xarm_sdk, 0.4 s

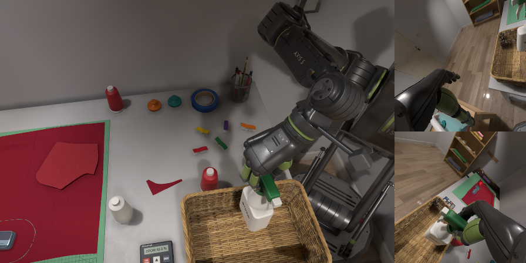R 527 -267 340, 0 1 -100, 84 -55 -1, 14, tips 16 28 125, 24 60 126, 6 55 125, -10 43 56, -22 42 51. L 419 63 327, 0 0 -100, -100 0 0, 96, tips 15 12 123, 21 -106 124, 4 -106 125, -13 -107 122, -28 -104 102. Camera 805 -218 864, -46 -36 -81, -60 80 -1
right.set_servo_cartesian([527.2, -267.2, 339.9, -179.6, -0.4, 56.9])
right.set_gripper_position(125)
right.move_thumb(16.2, 28.1, 124.7)
right.move_index(23.9, 59.6, 125.8)
right.move_middle(6.1, 54.9, 124.6)
right.move_ring(-10.1, 43.3, 55.8)
right.move_little(-22.0, 41.7, 50.7)
left.set_servo_cartesian([419.4, 62.6, 326.9, 179.9, 0.1, -89.9])
left.set_gripper_position(850)
left.move_thumb(15.0, 12.0, 123.1)
left.move_index(21.1, -105.6, 124.2)
left.move_middle(4.0, -106.2, 125.3)
left.move_ring(-12.6, -106.9, 121.5)
left.move_little(-28.1, -104.4, 102.2)

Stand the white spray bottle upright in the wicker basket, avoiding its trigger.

right.set_servo_cartesian([539.3, -239.2, 256.6, -179.5, -0.3, 61.1])
right.set_gripper_position(2)
right.move_thumb(17.2, 34.1, 122.7)
right.move_index(23.0, 54.1, 123.8)
right.move_middle(6.1, 55.9, 124.5)
right.move_ring(-10.1, 42.3, 57.3)
right.move_little(-22.0, 41.7, 51.7)
left.set_servo_cartesian([419.2, 62.9, 327.5, 179.9, 0.0, -90.0])
